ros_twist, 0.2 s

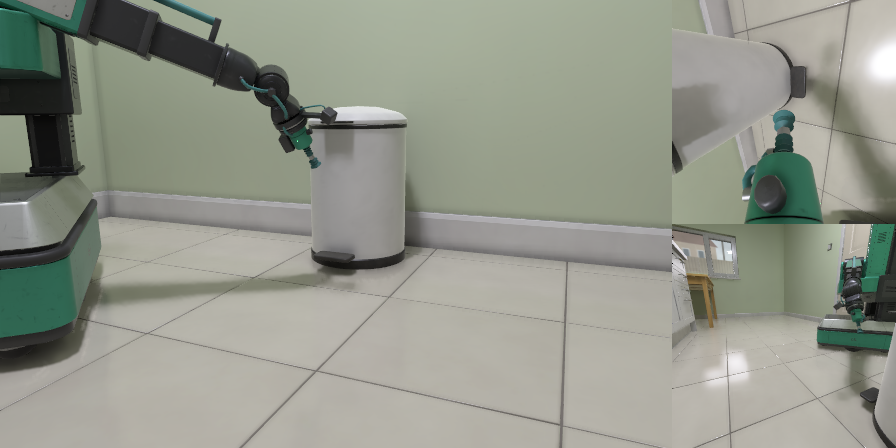R 73 706 265, -20 51 -84, 74 -48 -47, 40. Camera 1096 376 371, -92 34 -21, 35 94 -1

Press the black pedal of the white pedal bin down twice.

twist: {linear: {x: 0.000, y: 0.000, z: -0.083}, angular: {x: 0.00, y: 0.00, z: 0.00}}
gripper: {position: 0.040}
